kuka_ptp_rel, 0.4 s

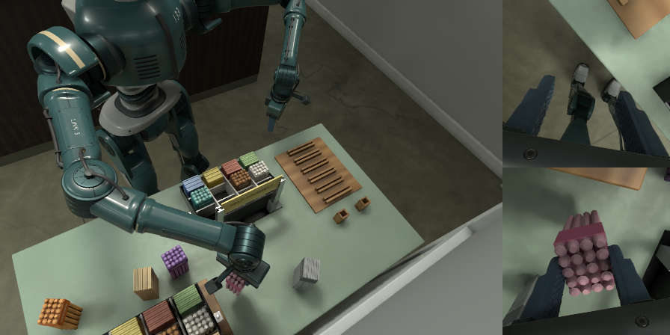R joints 90 33 -103 58 -83 79 -68, 599 -277 181, 1 0 -100, -100 -4 -1, 42. L joints 89 58 -113 119 78 -70 75, 373 245 121, -1 0 -100, 21 -98 -1, 60. Torso joints 492. Base. Camera 668 -465 957, -24 49 -83, 81 58 10

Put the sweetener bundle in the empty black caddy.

R: PTP_REL {A1 9.17, A2 10.29, A3 -2.18, A4 19.55, A5 1.93, A6 3.68, A7 11.82}
R: GRIP(36.5)
L: PTP_REL {A1 0.14, A2 0.03, A3 0.06, A4 0.12, A5 0.11, A6 -0.16, A7 0.04}
SET_torso({t1 -1.1})
